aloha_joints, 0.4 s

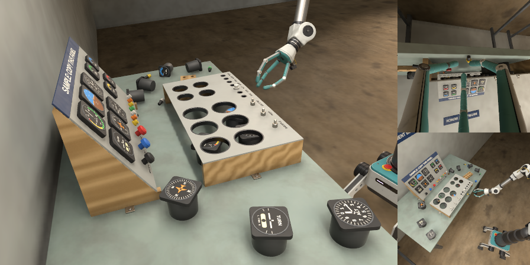R joints 61 67 -118 91 -53 -30 89, 605 -365 855, 84 11 -54, 20 85 49, 32, tips 0 -22 200, 20 11 199, -20 11 199. Torso joints 485. Base. Camera 1347 614 1392, -35 -77 -53, -89 45 -8
[1.063, 1.167, -2.065, 1.582, -0.926, -0.526, 1.551, 0.18, 0.000, -0.022, 0.200, 0.020, 0.011, 0.199, -0.020, 0.011, 0.199, 0.485, 0.000, 0.000, 0.000]

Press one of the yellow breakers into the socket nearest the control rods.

[1.048, 1.094, -2.054, 1.489, -1.018, -0.536, 1.563, 0.18, 0.000, -0.022, 0.200, 0.019, 0.011, 0.199, -0.020, 0.011, 0.200, 0.485, 0.000, 0.000, 0.000]
